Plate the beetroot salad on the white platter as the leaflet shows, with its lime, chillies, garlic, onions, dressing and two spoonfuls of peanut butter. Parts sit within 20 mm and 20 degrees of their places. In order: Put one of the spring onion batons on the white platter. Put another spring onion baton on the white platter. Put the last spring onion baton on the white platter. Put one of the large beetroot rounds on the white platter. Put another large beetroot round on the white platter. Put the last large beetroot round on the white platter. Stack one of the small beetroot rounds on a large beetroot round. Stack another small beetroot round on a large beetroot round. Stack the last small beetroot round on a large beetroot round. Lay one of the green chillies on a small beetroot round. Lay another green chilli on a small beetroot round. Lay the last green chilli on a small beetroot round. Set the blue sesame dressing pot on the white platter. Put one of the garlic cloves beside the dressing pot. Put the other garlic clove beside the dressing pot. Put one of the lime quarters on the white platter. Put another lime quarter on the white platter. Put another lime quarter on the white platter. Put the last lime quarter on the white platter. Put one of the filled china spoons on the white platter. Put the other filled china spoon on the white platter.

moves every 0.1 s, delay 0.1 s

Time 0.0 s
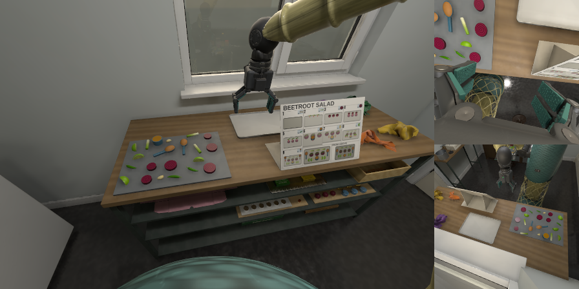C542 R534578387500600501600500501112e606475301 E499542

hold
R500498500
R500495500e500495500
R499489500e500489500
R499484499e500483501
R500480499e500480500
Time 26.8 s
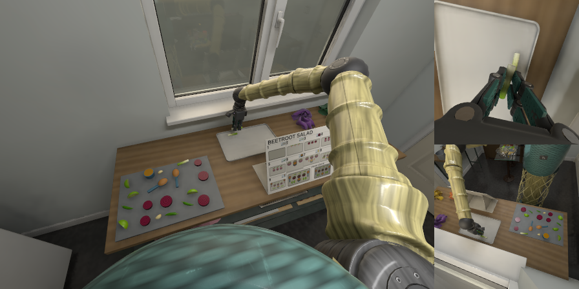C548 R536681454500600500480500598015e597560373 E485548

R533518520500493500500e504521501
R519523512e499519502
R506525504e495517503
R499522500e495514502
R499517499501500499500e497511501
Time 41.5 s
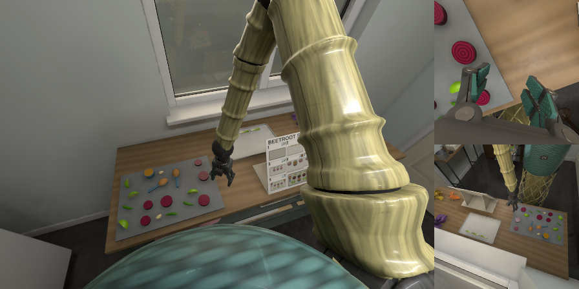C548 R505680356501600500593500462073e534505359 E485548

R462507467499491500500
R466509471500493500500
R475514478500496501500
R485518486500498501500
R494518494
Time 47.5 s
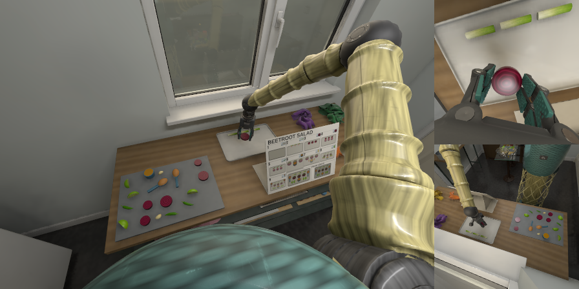C548 R546681436500600499597499476055e598539368 E485548

R513524523
R504526508501500500500e497524507
R499524501
R499519499
R498514499
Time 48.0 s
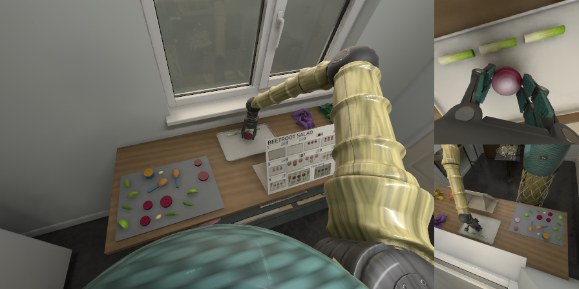C548 R553694446500600499597499476055e597553371 E485548

R499510499
R499505499
R499503499500500500513
hold
hold
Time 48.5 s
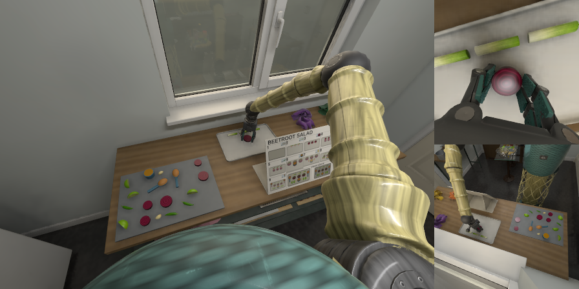C548 R552698446500600500597500476056e595556373 E485548

hold
hold
hold
R500494499
R500486500
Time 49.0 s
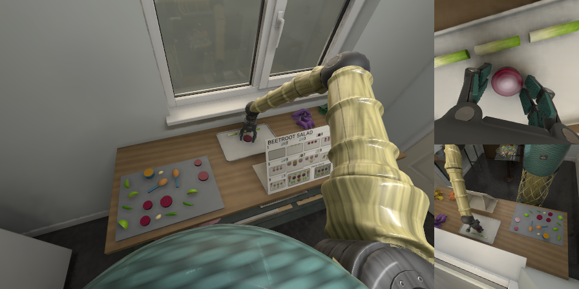C548 R552699446500600500597500476068e595556373 E485548

R500477500
R498471498500500500503e509482493
R489468490500499500500
R479470480500498500505
R469478471500496500500
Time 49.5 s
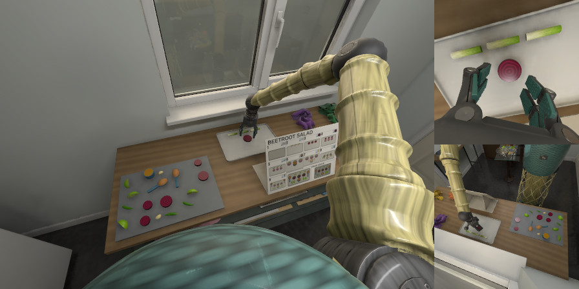C548 R549685443500600500597500477072e598547370 E485548

R463488465499494500500e488479498
R461494462499493500500e485483500
R462497463500493500504e481484501
R461498463500493500500e477485502
R461500462499493500500e475488503
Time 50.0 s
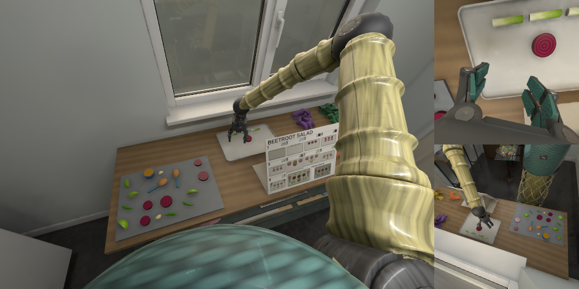C548 R527680422500600501599500490077e588532369 E485548

R460499463499492500500e473488503
R460499462499492500500e471490503
R461500462500493500500e469489502
R462500463500493500503e467490501
R461499463499493500500e465491501
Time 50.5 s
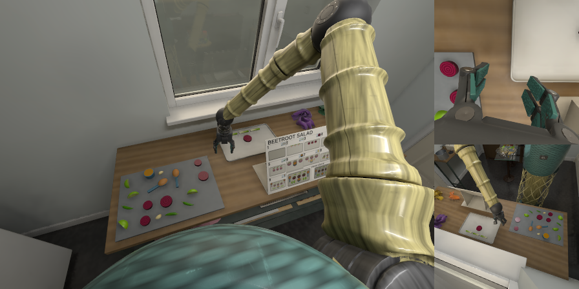C548 R508680404500600501600500503077e574527370 E485548

R460499462499493500500e464491500
R461500463500493500500e462491499
R462500463500493500500e461493498
R461499463499493501500e461494497
R461500463499493501500e460495496
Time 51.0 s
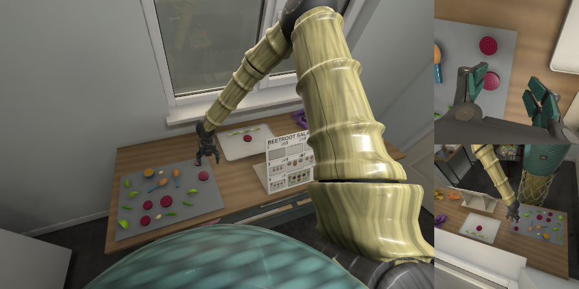C548 R487680383500600501599500516080e553522369 E485548

R462500463500493500500e459497495
R461500463500493500500e459498494
R461500462500493500500e459498492
R461500462500492500500
R461500463499493500500
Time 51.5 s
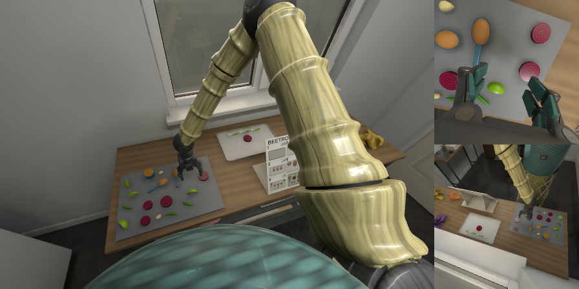C548 R465680362500600501596499529080e530519366 E485548

R461501463499493500500e461503490
R461503463500493500500e461505489
R462506464500493501500e460507488
R465510467500494501500e462510489
R471515473500496501500
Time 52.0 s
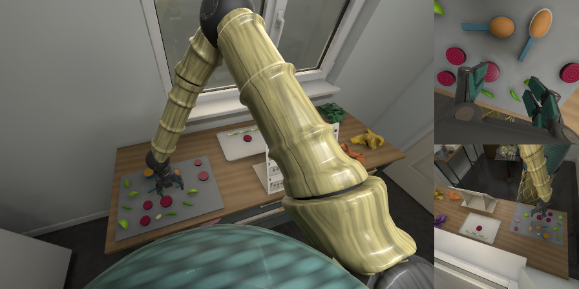C548 R443683341500600500590499543080e502522358 E485548

R482521483
R493525492
R499520499
R500514500
R500506500500500500500
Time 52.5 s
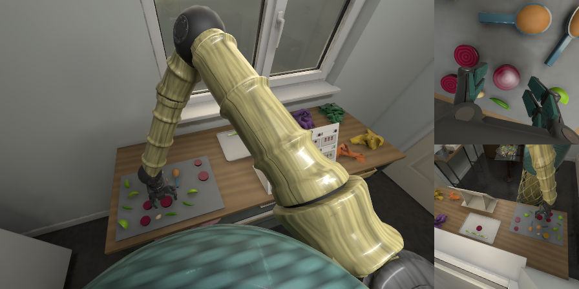C548 R438693336500600500590500544080e492529355 E485548

R500501500
hold
R500500500
R500501500
R500504499e500505502
R499507499
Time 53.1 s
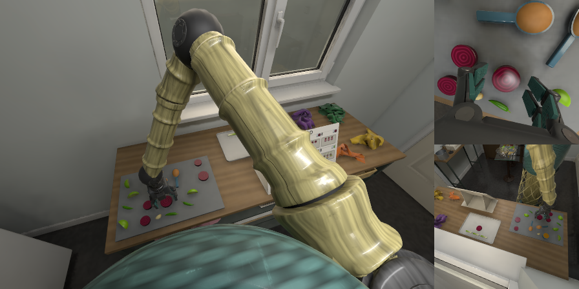C548 R438694336500600500590500544080e491531355 E485548

R500508500
R500507500
hold
R500501500
R500500500500500500473
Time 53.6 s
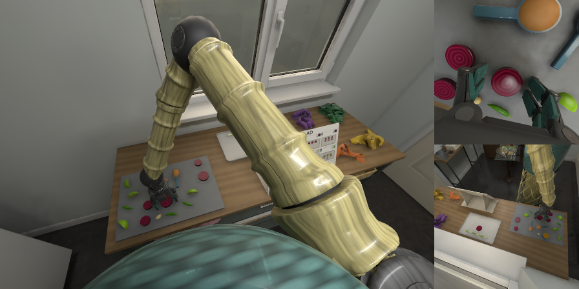C548 R437698336500600500590500544080e490534356 E485548

hold
hold
hold
hold
R501499500
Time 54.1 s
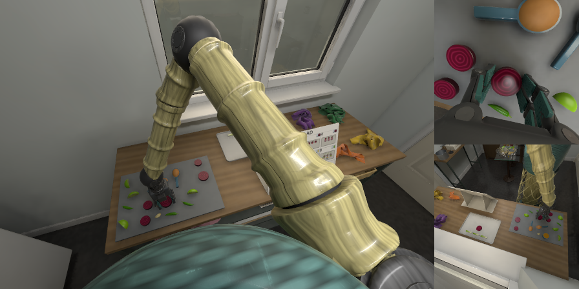C548 R437697336500600500590500544055e490534356 E485548

R501497500
R500492500
R500487500
R500483499
R500482499e511488501
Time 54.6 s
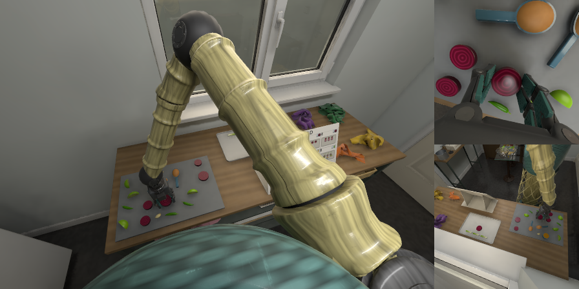C548 R438694336500600500590500544055e491531356 E485548

R500485500e511490502
R500490500e507495501
R499495500
hold
hold
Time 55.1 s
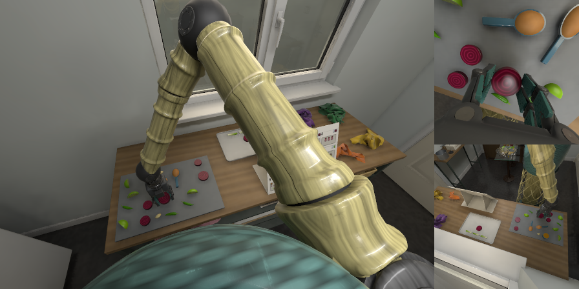C548 R437687336500600500590500544055e495526356 E485548

hold
R503494502
R506488506
R514485515
R523487524e533491512
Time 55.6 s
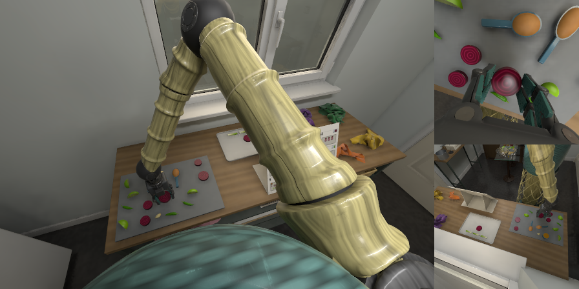C548 R439685337500600500590500544055e498524356 E485548

R530491533e541495516
R534494538e545497517
R536496539e546499516
R537498540e545501514
R536499540e544503512
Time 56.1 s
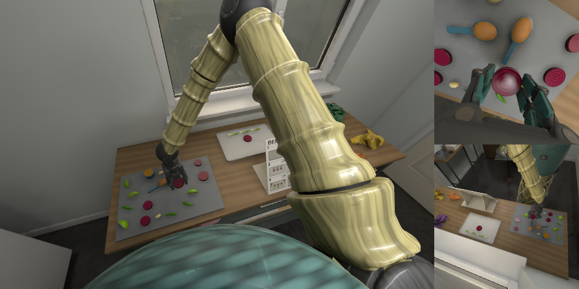C548 R455680355500600500590500544055e520521364 E485548

R536499540e545505511
R537500540
R537500540
R536500540e543509507
R536500539
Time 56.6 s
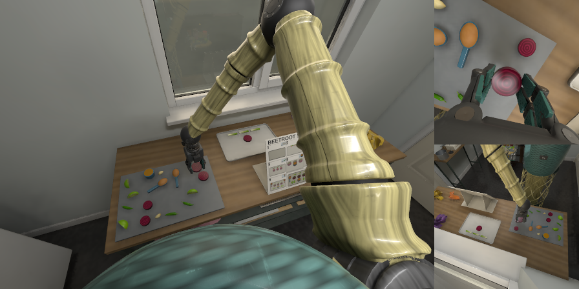C548 R477680380500600500590500544055e549525371 E485548

R536500540500500500500
R536499541e540510502
R536499540e539512501
R537500540e536512500
R536500541e533512500
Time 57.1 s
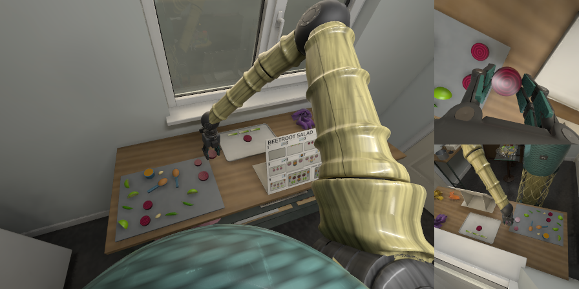C548 R495680400500600500590500544055e567530372 E485548

R536500540e531512499
R535500540e528514499
R536501541e526516499
R536502541e523516499
R535505539e519518500
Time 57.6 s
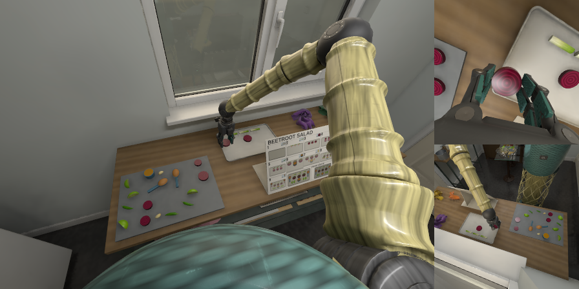C548 R516680422500600499590500544055e584538372 E485548

R533511537
R529517532
R517523520
R506527508
R500524501e496519505
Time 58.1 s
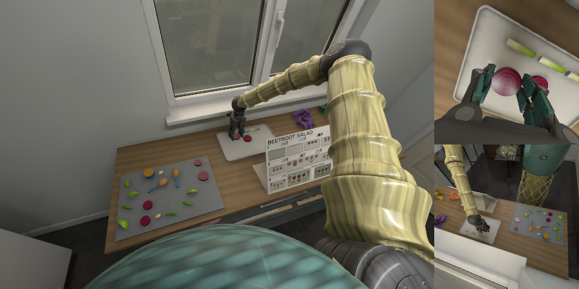C548 R532689440500600499590500544055e589552373 E485548

R498518499e498514503
R499513499e497508502
R500511499
R499507499
R499503499500500500513
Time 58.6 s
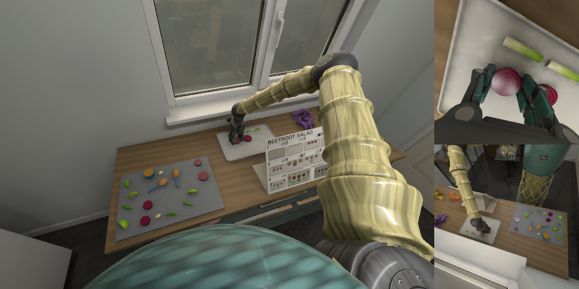C548 R532698441500600500590500544055e589557375 E485548

R499502499
hold
hold
hold
hold
R500494500
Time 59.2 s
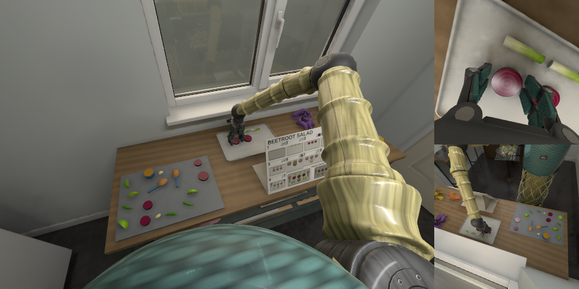C548 R532699441500600500590500544068e588557375 E485548

R500487500
R499478499
R498472497500500500505
R492469490e507477493
R485470480500500500508
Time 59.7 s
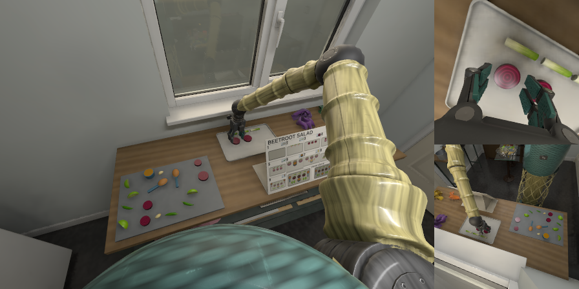C548 R532690440500600500590500544068e590551373 E485548

R477477469
R470487461500500500504e489476497
R468494457e485481499
R468497457e480483500
R469498458e478484500
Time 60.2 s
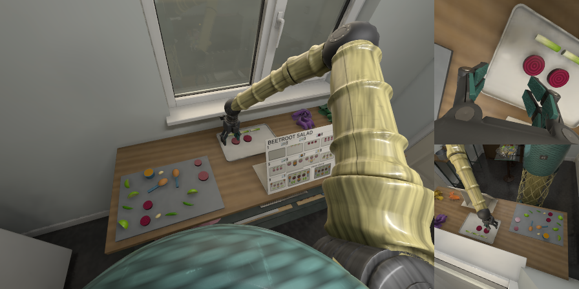C548 R519681423500600501590500544080e587538371 E485548

R468499456e475484500
R469499457e471487501
R468500457e470488501
R468500458e468488500
R469501458e465489499
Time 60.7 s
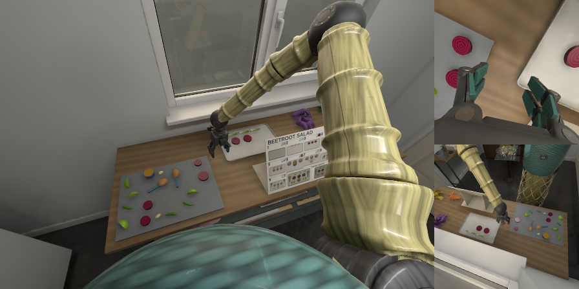C548 R500680397500600501590500544080e568527371 E485548

R470503459e463492499
R470505459e461493499
R472510462e460499500
R477516469e463505501
R486522481e473514504
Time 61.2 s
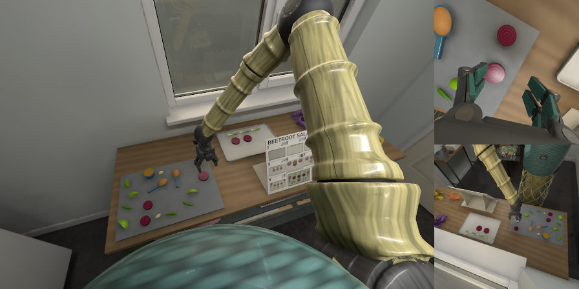C548 R485683377500600501590500544080e550524370 E485548

R494524493
R500519499
R501514499
hold
R499501500
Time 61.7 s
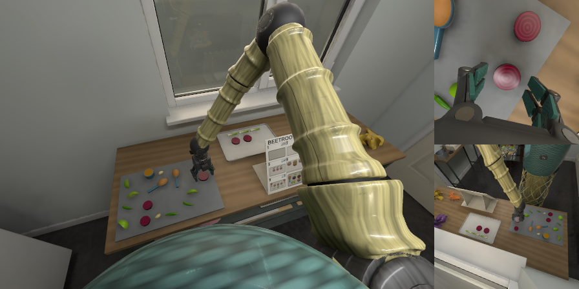C548 R482694372500600500590500544080e540531372 E485548

hold
hold
R500504500
R499508501
R499509501
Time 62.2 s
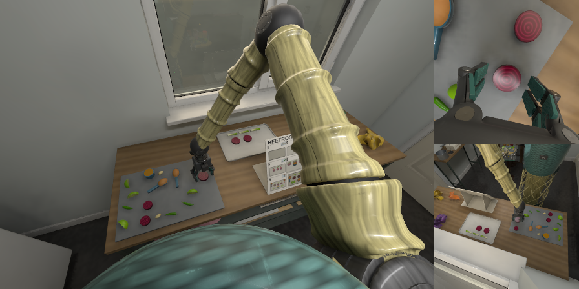C548 R482695372500600500590500544080e539531372 E485548

R499507500
hold
hold
hold
R500500500500500499474
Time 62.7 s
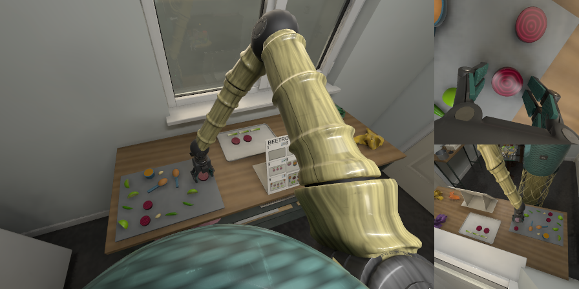C548 R481698372499600500590500544080e538533373 E485548

hold
hold
hold
hold
hold
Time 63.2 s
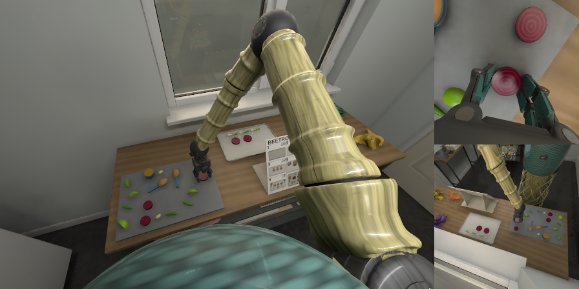C548 R481697373500600500590500544056e538533373 E485548

R500500500
R500498500
R500494500
R500489500e509494499
R500485499e511491498
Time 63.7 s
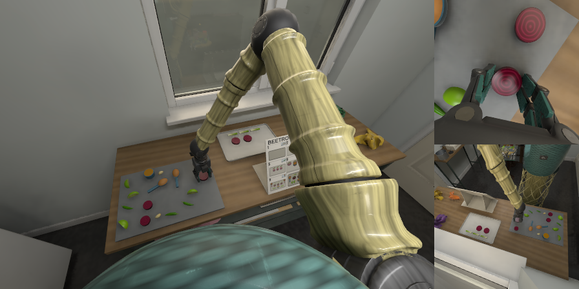C548 R481696372500600500590500544055e538532372 E485548

R500482499
R500483500
R499487500
R500493500
hold
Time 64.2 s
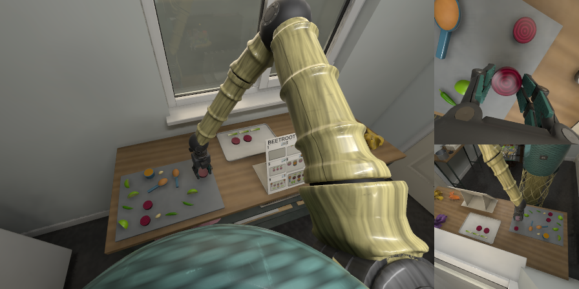C548 R481688372500600500590500544055e542527371 E485548

hold
hold
R501494501
R505488505
R514486512
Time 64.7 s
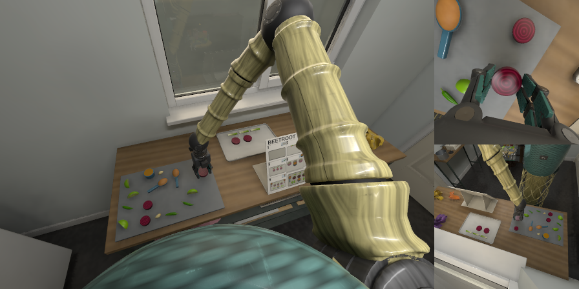C548 R482687373500600500590500544055e543525370 E485548

R523487519e536496500
R531490527500499500500
R537493532
R539496533e546506499
R539498534500499500500
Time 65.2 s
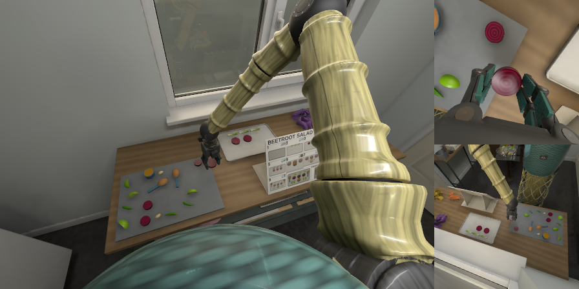C548 R495681385500600500589500545055e561523370 E485548

R539499534
R539499535e539510496
R539500534500499500500
R539500533
R538500534e531511495
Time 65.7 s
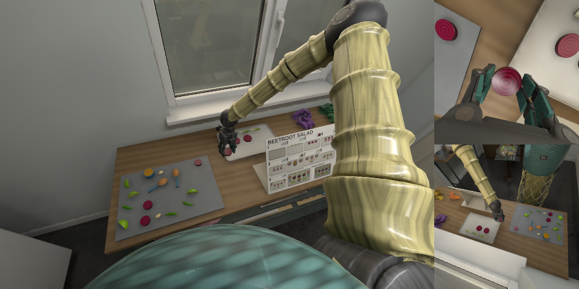C548 R517680404500600500589500546055e585529368 E485548

R538500534e531513495
R538500534500499500500e528514495
R538500534e524513495
R538500534e522513495
R538499534e520514496
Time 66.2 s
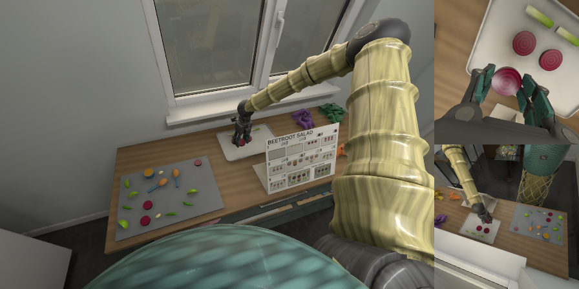C548 R539680423500600499588501547055e601537366 E485548

R538500534501499499500e518515496
R539501535e516517497
R539504534501499500500
R538506534
R534513530
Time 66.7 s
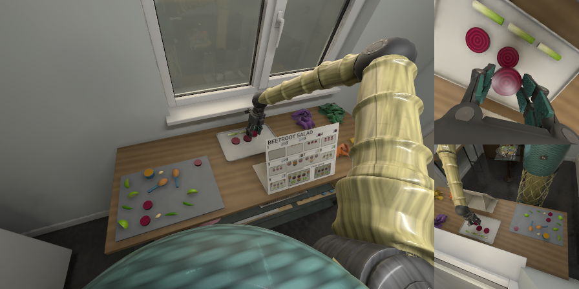C548 R561681442500600499587500548055e611546364 E485548

R527518525
R515523514
R505525505e496519505
R499522500e496517505
R498517499
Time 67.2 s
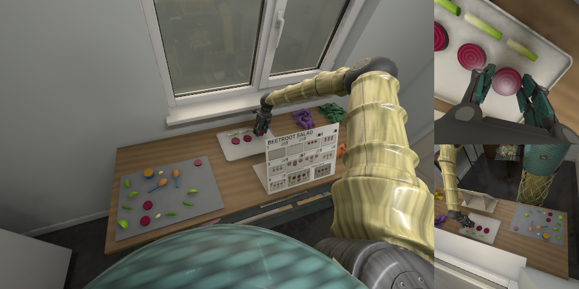C548 R573692453500600499587501549055e610558366 E485548

R498512499
R499510499
R500506499
R500503499500500500513
hold
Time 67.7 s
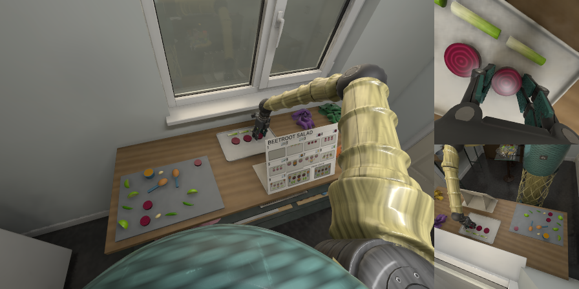C548 R573698453500600500587500549055e609563368 E485548

hold
hold
hold
hold
R499494500
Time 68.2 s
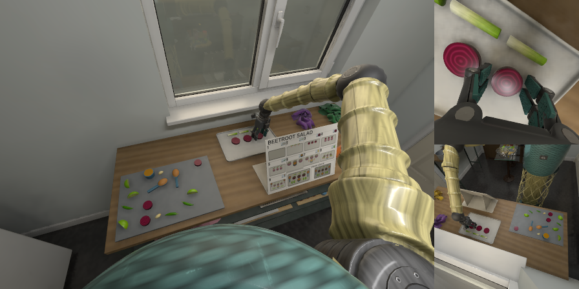C548 R573699453500600500587500549068e609563368 E485548

R499486500
R499476500
R498470498
R488468490e506476493
R476470481500499500500e504474493
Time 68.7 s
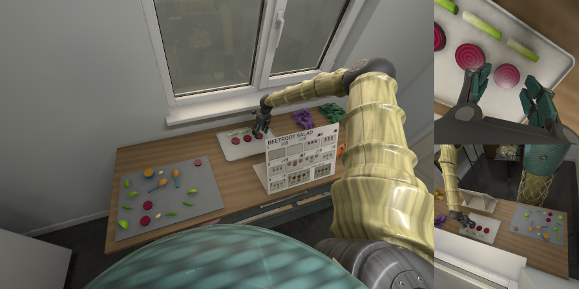C548 R572688452500600500587500548068e611554365 E485548

R466479474e498476496
R459488469499499500500e491480500
R456495467499498499500e486481502
R456497466e483482503
R457499466500499500500e481484504
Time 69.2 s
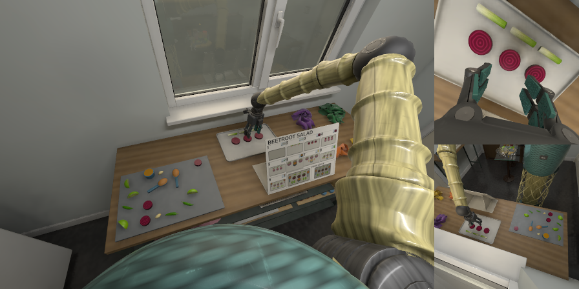C548 R554680438500600500586500550068e608544365 E485548

R456499466500498501497e479486505
R457499466e476488506
R457499467499499500500e474488506
R457500467499499500500e471488506
R457500466499498500500e469489506
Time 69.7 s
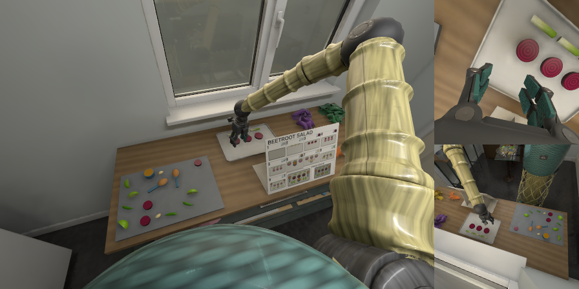C548 R528680418500600501585500553065e592534368 E485548

R456499466e468490506
R456499467500498500500e466490505
R457500467e464492505
R458500466
R457499467499499501500
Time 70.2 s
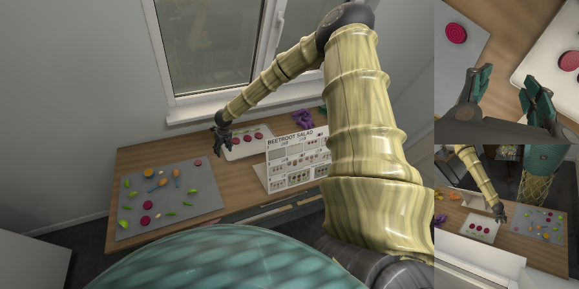C548 R507680401501600501584499555065e576529370 E485548

R456499467499498500500e461494502
R457500467500498500500e460496501
R457500467500498500500e457495499
R457499467e458496498
R457499467500499500500e458497497
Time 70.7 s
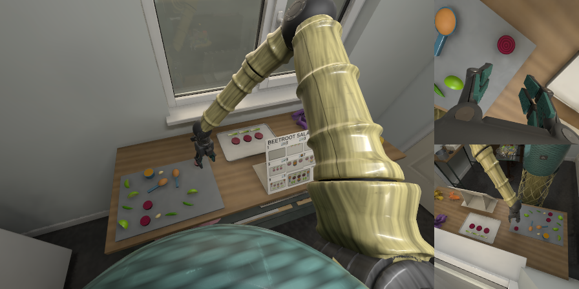C548 R481680381501600500582499558065e548525370 E485548

R457500467500498501500e458499496
R457500467e458500494
R457500467500498500500e458500493
R457500466e457501491
R457500467500499500500e458502490
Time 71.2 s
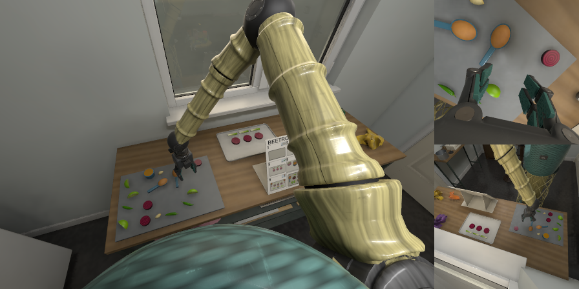C548 R457680363501600501580499560065e524525367 E485548

R457500467499498500500e460503489
R457500467e461504488
R457501467500499501500e461506487
R457503467500498501500e461508487
R457505467e461511486
